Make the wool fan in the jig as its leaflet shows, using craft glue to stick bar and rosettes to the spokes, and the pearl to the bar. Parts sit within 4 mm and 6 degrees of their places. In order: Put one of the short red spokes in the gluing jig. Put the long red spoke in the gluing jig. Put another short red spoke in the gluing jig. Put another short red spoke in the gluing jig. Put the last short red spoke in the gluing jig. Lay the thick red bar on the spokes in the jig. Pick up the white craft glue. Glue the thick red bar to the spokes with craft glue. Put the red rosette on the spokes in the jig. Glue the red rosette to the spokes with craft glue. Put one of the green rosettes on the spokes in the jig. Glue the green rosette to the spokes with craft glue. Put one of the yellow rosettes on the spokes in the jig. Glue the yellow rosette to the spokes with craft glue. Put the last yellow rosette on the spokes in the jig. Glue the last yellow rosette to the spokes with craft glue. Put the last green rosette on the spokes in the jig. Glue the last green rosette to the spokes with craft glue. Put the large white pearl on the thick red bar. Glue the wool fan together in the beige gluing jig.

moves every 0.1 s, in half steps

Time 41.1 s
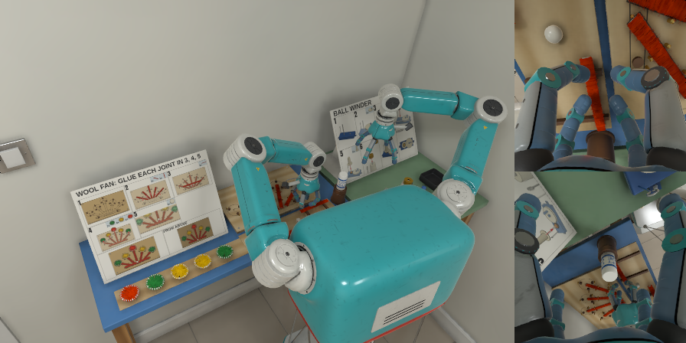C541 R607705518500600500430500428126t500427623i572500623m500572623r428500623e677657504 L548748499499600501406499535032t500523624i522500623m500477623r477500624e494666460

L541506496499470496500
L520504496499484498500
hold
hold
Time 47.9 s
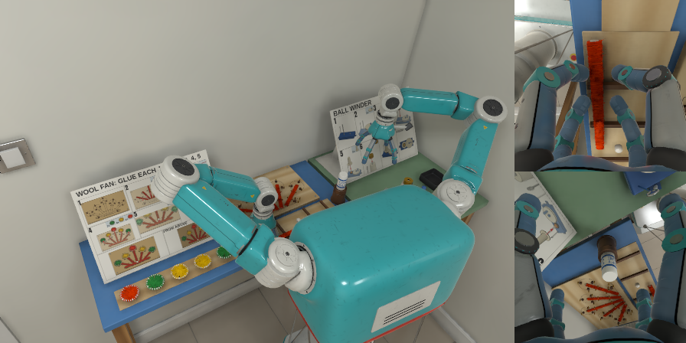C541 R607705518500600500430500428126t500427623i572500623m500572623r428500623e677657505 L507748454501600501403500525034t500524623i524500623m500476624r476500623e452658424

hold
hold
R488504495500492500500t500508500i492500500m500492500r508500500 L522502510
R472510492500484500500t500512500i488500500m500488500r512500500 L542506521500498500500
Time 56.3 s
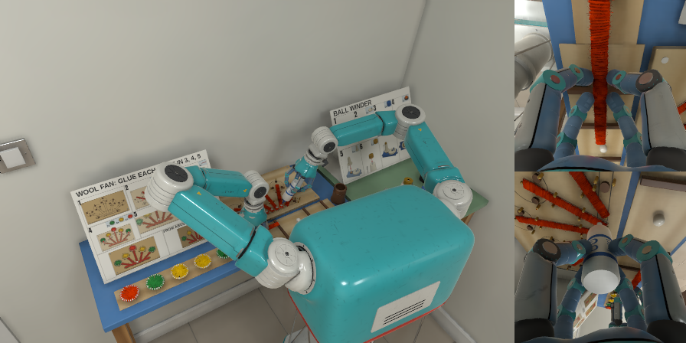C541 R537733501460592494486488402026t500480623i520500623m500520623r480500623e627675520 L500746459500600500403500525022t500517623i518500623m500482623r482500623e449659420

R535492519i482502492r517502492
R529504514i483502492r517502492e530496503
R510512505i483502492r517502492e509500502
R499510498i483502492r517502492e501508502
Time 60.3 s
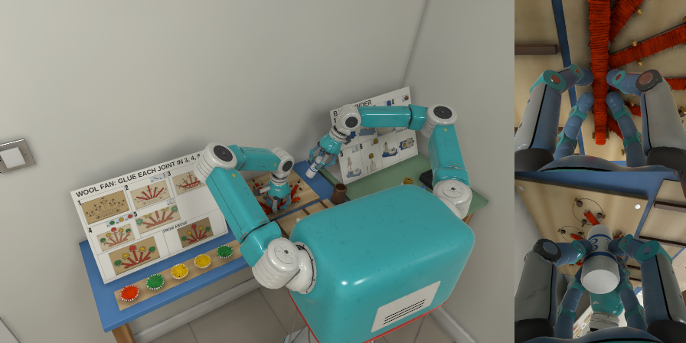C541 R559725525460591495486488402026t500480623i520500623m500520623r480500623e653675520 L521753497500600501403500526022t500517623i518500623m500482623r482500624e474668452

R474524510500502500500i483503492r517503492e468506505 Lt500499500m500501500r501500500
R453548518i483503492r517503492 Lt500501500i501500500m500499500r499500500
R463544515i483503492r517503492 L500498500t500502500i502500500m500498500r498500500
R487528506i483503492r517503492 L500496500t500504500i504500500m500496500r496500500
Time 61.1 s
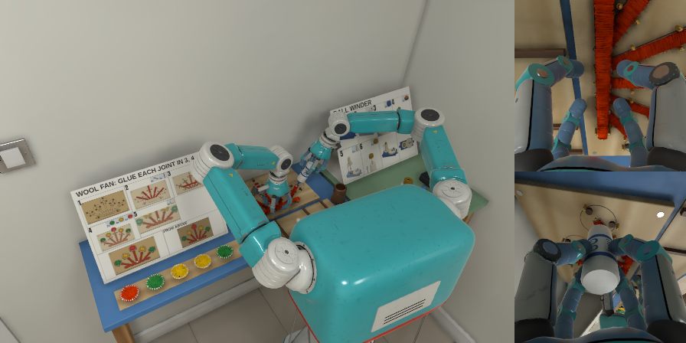C541 R552734528460591495485488402026t500480623i520500623m500520623r480500623e645679522 L519749494500600501403500526053t500534623i533500623m500467623r467500624e472666450

R459480496i483503492r517503492 L445486429t500510500m500490500
R423484494i483503492r518503492 L429492411500498500500e433472424
R410492494i483503492r518503492 L421496405
R423500494i483503492r518503492 L421498405m500499500
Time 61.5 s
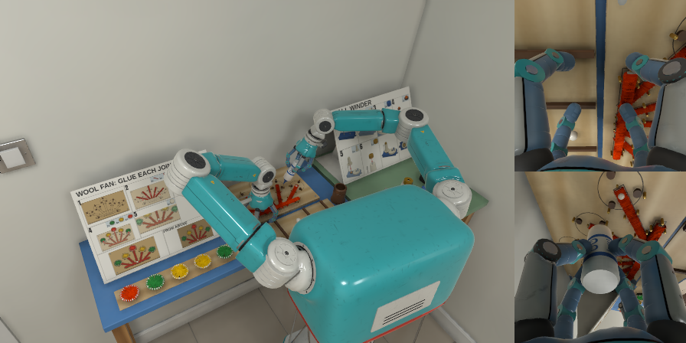C541 R539732528460591495485488402026t500480623i520500623m500520623r480500623e632679522 L505748478500600501403500525066t500540623i540500623m500460623r460500623e458660435

R457510496500500500500i483503492r518503492 L418498408
R487514498i483503492r518503492 L413498412
R499510498i483503492r518503492e498500501 L409498419500498500500
R501500498i483503492r518503492 L404498425
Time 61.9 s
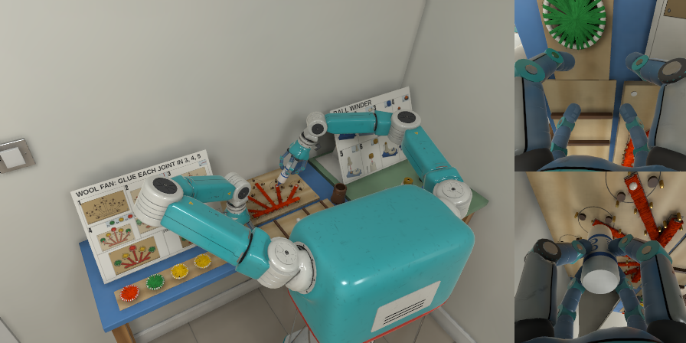C541 R533735527460592494485487402026t500480623i520500623m500520623r480500623e626681521 L487748459500600501403500524067t500540623i540500623m500460623r460500623e444661410

R501490498i483503492r518503492 L401498428
R496482499i483503492r518503491 L401498430
R459480502i483503492r518503491 L399498430498498501500
R421486503i483503492r518503491 L397498431
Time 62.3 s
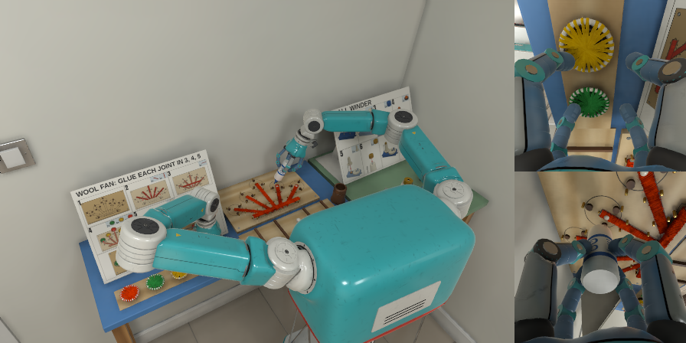C541 R527732528460591494485488402026t500480623i520500623m500520623r480500623e622680520 L462748442501600501403500523067t500540623i540500623m500460623r460500623e440666382

R409494503i483503492r517503492 L396498431
R421500503i483503492r517503492 L397498431
R456508501i483503492r517503492 L402496432501498502500
R485516500i483503492r517503492 L400496432
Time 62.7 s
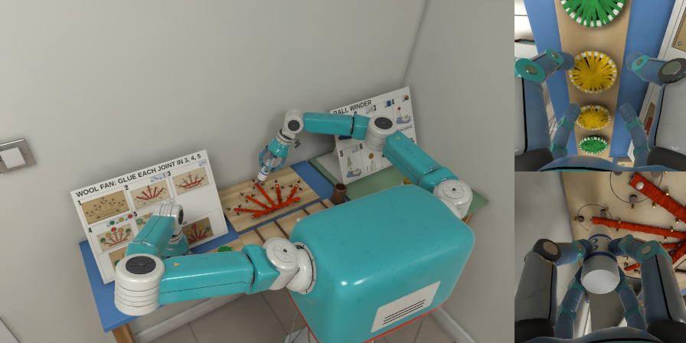C541 R514733528460592494485488402026t500480623i520500623m500520623r480500623e605683514 L442748429501600501403500522067t500540623i540500623m500460623r460500623e444670361

R501512502i483503492r517503492 L400498432e521516446
R502500499i483503492r517503492 L400500432e517518459
R501482498i483503492r517503491 L405502435e513514469
R501472498i483503492r517503491 L415504440
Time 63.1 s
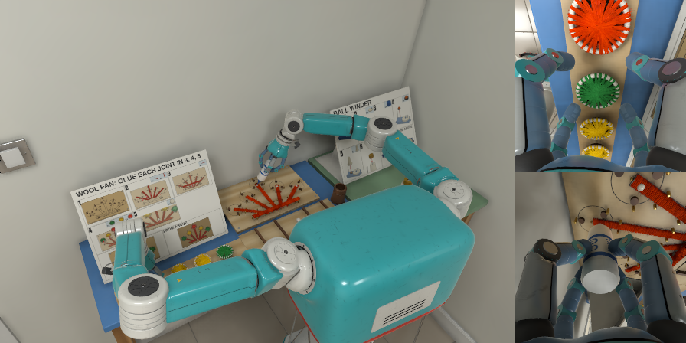C541 R514733529460592495485488402026t500480623i520500623m500520623r480500623e605683514 L418749413501600501402500522067t500540623i540500623m500460623r460500623e448673351

R502478499i483503492r517503491 L434508455
Ri483503492r517503492 L456514472
Ri483503492r517503492 L479510486
Ri483503492r517503492 L494502494500498500500
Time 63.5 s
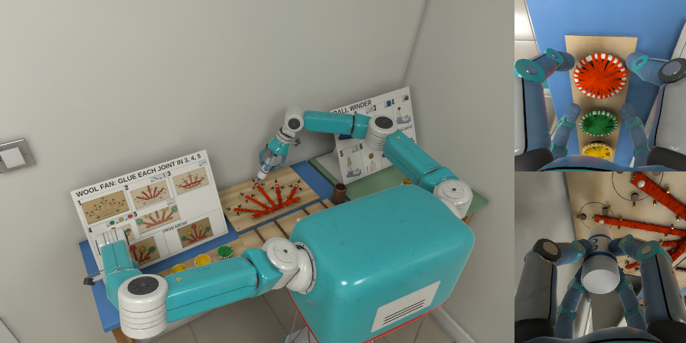C541 R514732529460592495485488402026t500480623i520500623m500520623r480500623e605682514 L410751407500600501403500522067t500540623i540500623m500460623r460500623e448673350

Ri483503492r517503492
Ri483503492r517503492
R498498492i483503492r517503492e499492498 Lt500496500i496500500m500504500r504500500
R481496460i483503492r517503492 L498504501t500495500i495500500m500505500r505500500
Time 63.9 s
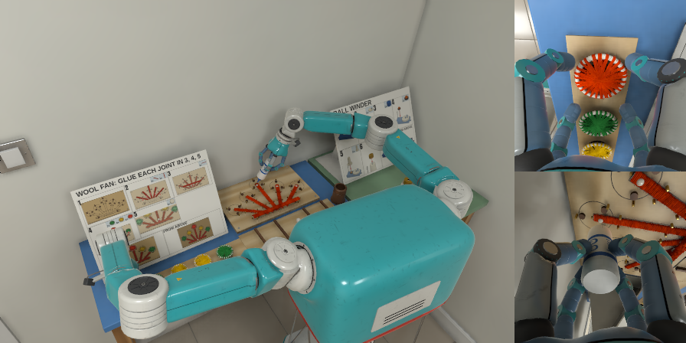C541 R513732528460592495485488402026t500480623i520500623m500520623r480500623e605682514 L410751408500600501402500521064t500539623i539500623m500461623r461500623e448673350

R465494427i483503492r517503492 L498512499499500502500t500495500i495500500m500505500
R462500417i483503492r517503492 L497514497t500495500i495500500m500505500r505500500
R468508430i483504492r517503492 L499508498t500495500i495500500m500505500r505500500
R483514457i483504492r517504492 L502502499t500494500i495500500m500505500r505500500
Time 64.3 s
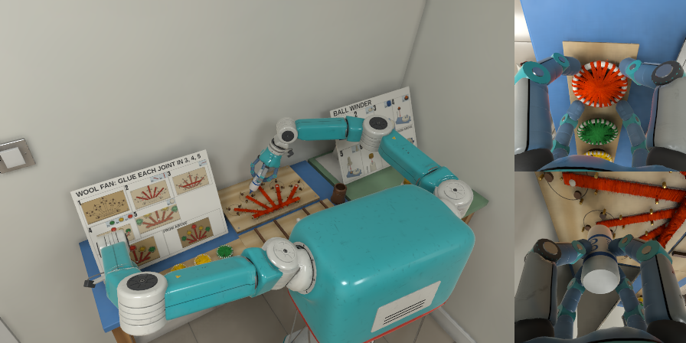C541 R506733512460592495485488402026t500480623i520500623m500520623r480500623e600680511 L410754407499600500402499522052t500533623i533500623m500467623r467500623e447673352

R493516483i483504492r517504492 Lt500494500i495500500m500505500r505500500
R499510498i483504492r517504492 Lt500498500i499500500m500502500r501500500
Ri483504492r517504492 Lt500498499i497500499m500504499r503500499
R502490499i483504492r517504492 L501488498
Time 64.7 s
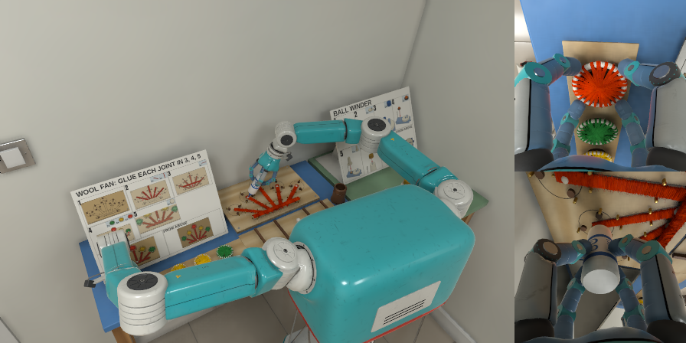C541 R505735511460591495485488402026t500480623i520500623m500520623r480500623e599682510 L410754407499600500402499521051t500532624i533500623m500468624r468500623e447673352

R498482492i483504492r517504492 L504476501
R479480465i483504492r517504492e479482486 L520466511
R461486433i483504492r517504492e460482466 L539466526500502500500
R456494424i483504492r517504492 L565474543
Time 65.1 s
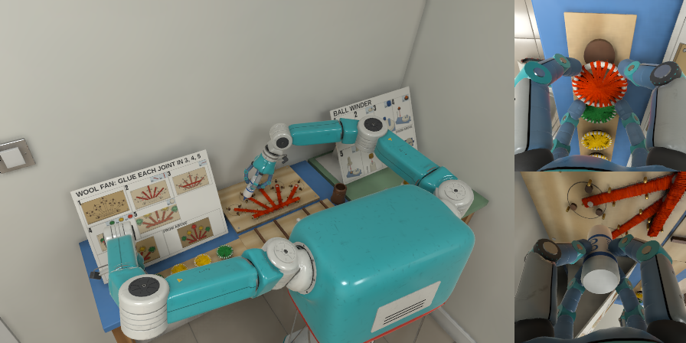C541 R499732502460591494485488402026t500480623i520500623m500520623r480500623e594679507 L416748411499600500402499522050t500532623i532500623m500468623r468500623e448673350

R461500434i483504492r517504492 L589484559
R478508463i483504492r517504492 L601492565
R493516485i483504492r517504492 L601496565
R499512498i483504492r517504492 L604496567
